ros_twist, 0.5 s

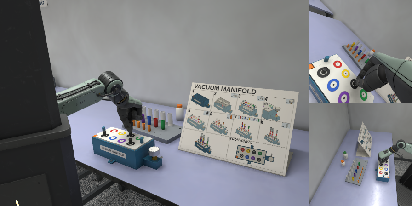R 252 -381 123, 4 -5 -100, 70 -71 7, 0, tips 19 49 148, 22 62 150, 8 53 77, -13 51 69. Base. Camera -722 -107 545, 88 -35 -31, -39 -92 -6

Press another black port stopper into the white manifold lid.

twist: {linear: {x: -0.104, y: 0.033, z: 0.023}, angular: {x: 0.01, y: -0.01, z: 0.05}}
gripper: {position: 0.000}
thumb: {thumb_x: 0.000, thumb_y: 0.000, thumb_z: 0.000}
index: {index_x: 0.000, index_y: 0.000, index_z: 0.000}
middle: {middle_x: 0.000, middle_y: 0.004, middle_z: -0.003}
ring: {ring_x: 0.000, ring_y: 0.003, ring_z: -0.003}
cmd_vel: {linear: {x: 0.000, y: 0.000}, angular: {z: 0.000}}
